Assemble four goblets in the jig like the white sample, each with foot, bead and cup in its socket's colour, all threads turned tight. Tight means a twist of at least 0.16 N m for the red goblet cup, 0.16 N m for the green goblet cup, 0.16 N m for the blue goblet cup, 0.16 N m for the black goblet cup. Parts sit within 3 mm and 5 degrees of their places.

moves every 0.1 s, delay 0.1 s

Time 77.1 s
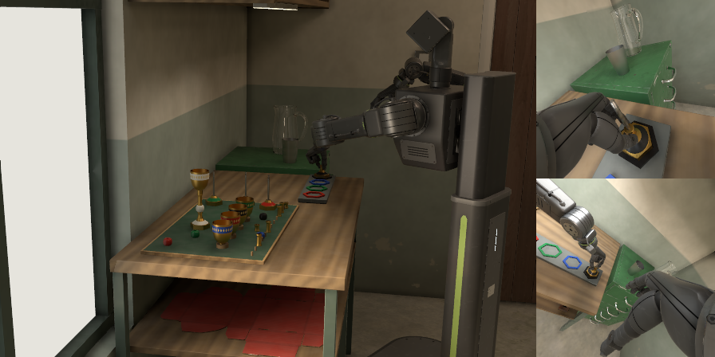C513 R614593909500600500410500543081t513490603i518589604m503590605r489590602l476588586e706569888 L555645907527594521562500422007t513474604i513448605m505462553r491464547l482465543e551594804

Lm500500501r500500501l500500501
Lt500503500m500501504r500501503l500502502
Li500498500m500502506l501503503
L500498498m500501506r500501505l500501503
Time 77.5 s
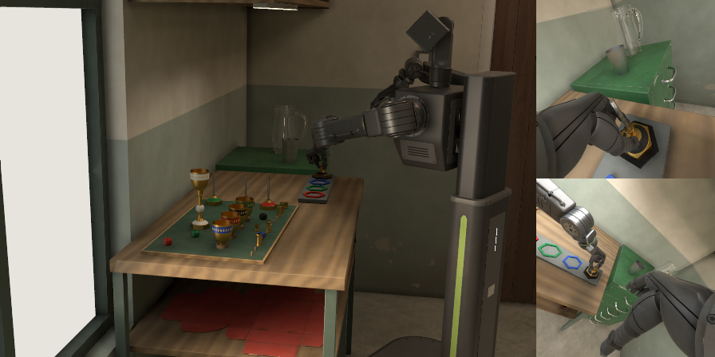C513 R614593909500600500410500543081t513490603i518589604m503590605r489590602l476588586e706569888 L555645907527594521563500422012t513478604i513444605m505463555r491464548l481465544e551594804

L498492496m500500504l500500503
L494483493m500499503r500500503
L489475487m500500502e481486489
L483472480t500504500i500497500r500500502l501500501
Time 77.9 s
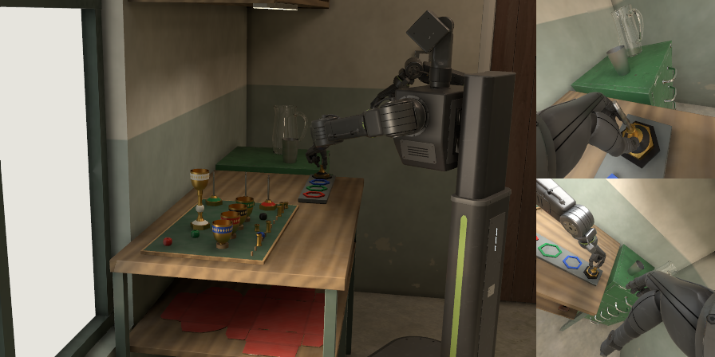C513 R614593909500600500410500543081t513490603i518589604m503590605r489590602l476588586e706569888 L554644907527594521563500422013t513479604i513443605m506464561r491465553l481467548e550593804

L476476468500499500500t500509500i500491500l501500501
L470482458t500514500i500486500l501500501
L465488449500498500500t500517500i500483500r500501501l500500501
L461491444500498500500t500513500e460496446
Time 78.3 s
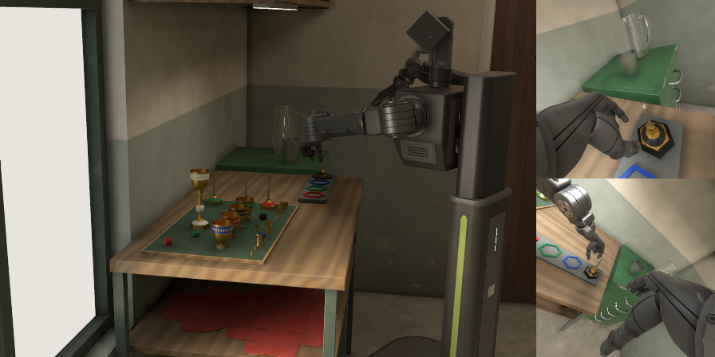C513 R614593909500600500410500543081t513490603i518589604m503590605r489590602l476588586e706569888 L548636899526594522563500423025t513487605i513434605m506464562r491465555l482467549e540589796

L459492441500497499500l500500501e463494443
L459492440500497499500
L459492440
L459493440500498499500
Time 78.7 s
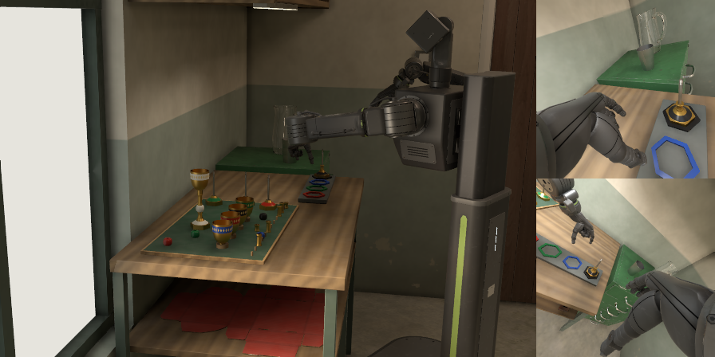C513 R614593909500600500410500543081t513490603i518589604m503590605r489590602l476588586e706569888 L535634882526594523566501425044t513500605i513422605m506464562r491466555l482467550e528588778

L459493440500498499500
L459493439500497499500e485493441
L459493439500497500500e489492442
L459492439500497500500e493491443
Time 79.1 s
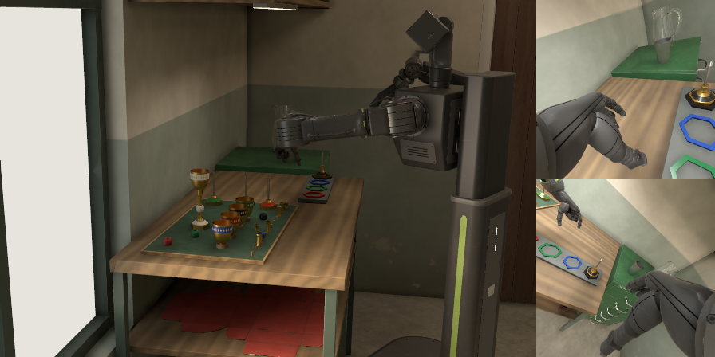C513 R614593909500600500410500543081t513490603i518589604m503590605r489590602l476588586e706569888 L522631863526594524568500426044t513500605i513422605m506464562r491466555l482467550e521587759

L459492440e496490446
L458493440500497499500
L458493440
L459493440500497499500
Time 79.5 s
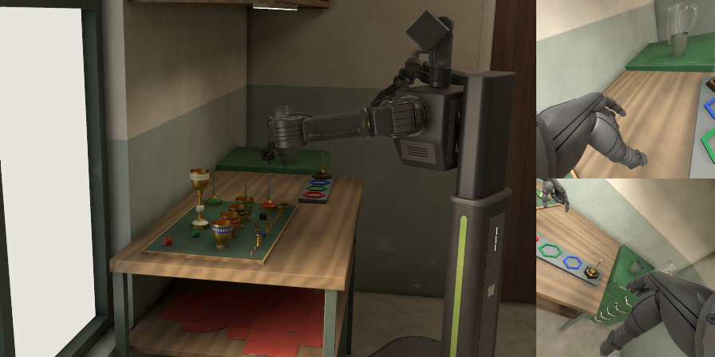C513 R614593909500600500410500543081t513490603i518589604m503590605r489590602l476588586e706569888 L509629845525594525570501429044t513500605i513422605m506464562r491466555l482467550e519584741

L459492440499497500500
L460492441500497500500
L460492442500497500500
L461493444
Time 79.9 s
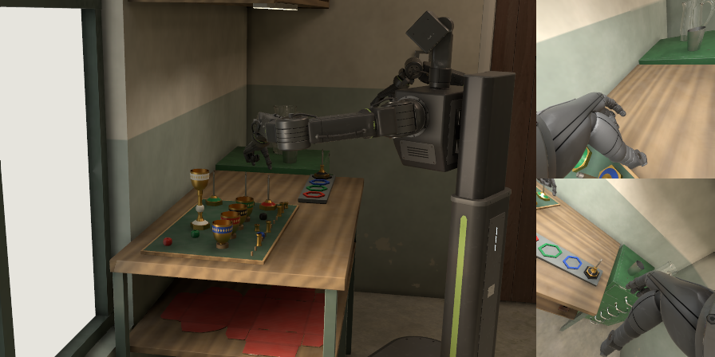C513 R614593909500600500410500543081t513490603i518589604m503590605r489590602l476588586e706570888 L495627826524593526572500431044t513500605i513422605m506464562r491466555l482467550e521582725

L465493449500498500500e510493471
L470495455e508493478
L476495465
L482497473
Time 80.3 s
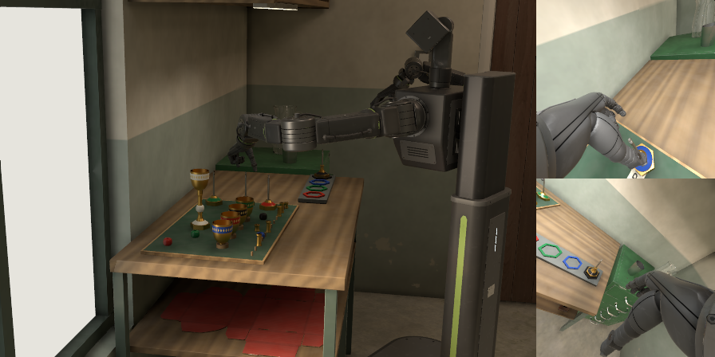C513 R614593909500600500410500543081t513490603i518589604m503590605r489590602l476588586e706569888 L484625810524593527574500433044t513500605i513422605m506464562r491466555l482467550e524580715

L490497484
hold
L499499497
hold
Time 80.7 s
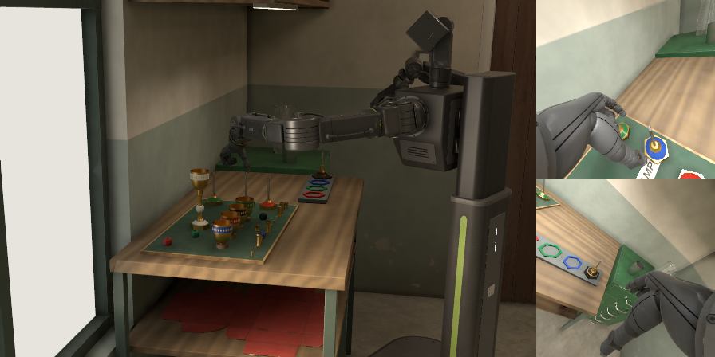C513 R614593909500600500410500543081t513490603i518589604m503590605r489590602l476588586e706569888 L479624803524593527574500433044t513500605i513422605m506464562r491466555l482467550e525579712

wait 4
L502499500
hold
hold
L501500500
hold
hold
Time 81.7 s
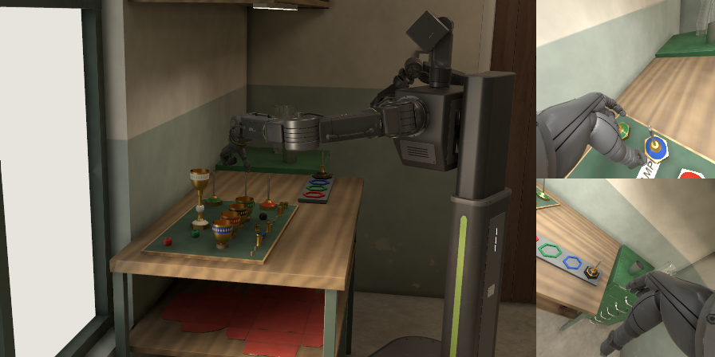C513 R614593909500600500410500543081t513490603i518589604m503590605r489590602l476588586e706569888 L479624803524593527574500433044t513500605i513422605m506464562r491466555l482467550e525579712

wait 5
L503506501
L505515504500499500500
L507527507
L509537509
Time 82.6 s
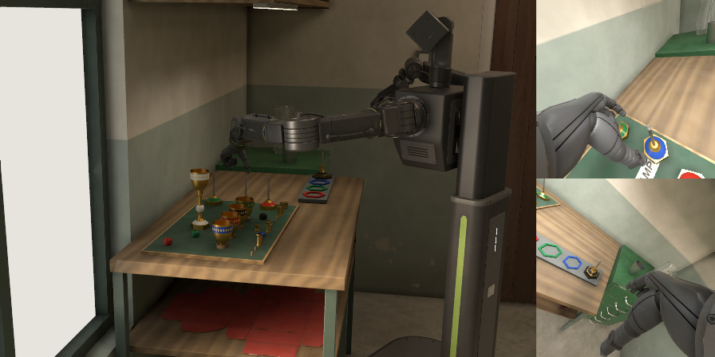C513 R614593909500600500410500543081t513490603i518589604m503590605r489590602l476588586e706569888 L479626804524593527574500433044t513500605i513422605m506464562r491466555l482467550e525580712

L511545511
L512549511
L511547510
L508542507
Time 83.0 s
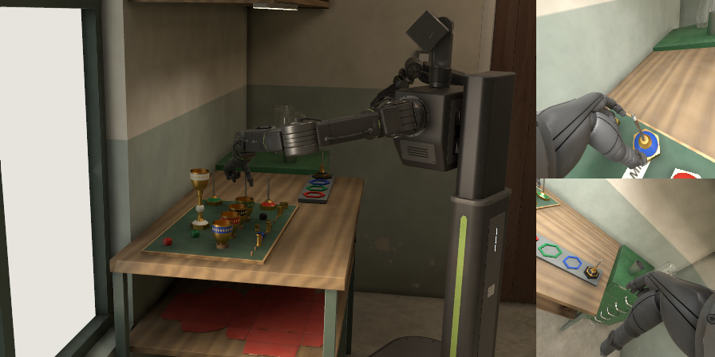C513 R614593909500600500410500543081t513490603i518589604m503590605r489590602l476588586e706569888 L482637807524593527575500433044t513500605i513422605m506464562r491466555l482467550e525584715

L505533505
L503525502t500498500i500501500
L502517501
L501511500
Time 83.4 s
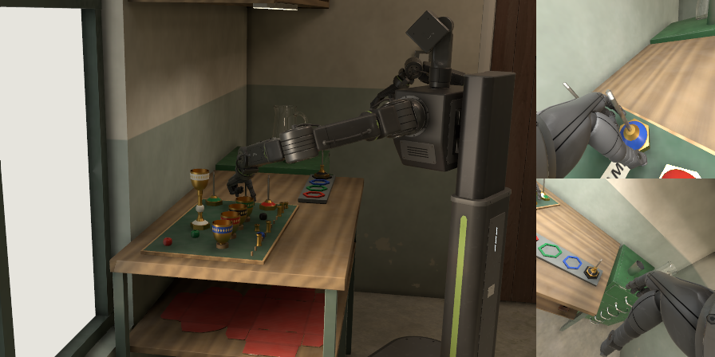C513 R614593909500600500410500543081t513490603i518589604m503590605r489590602l476588586e706569888 L484651809524593527575500433044t513500605i513422605m506464562r491466555l482467550e524589718

L501506499e499500503
Le499498502
hold
Lt500498500i500504500
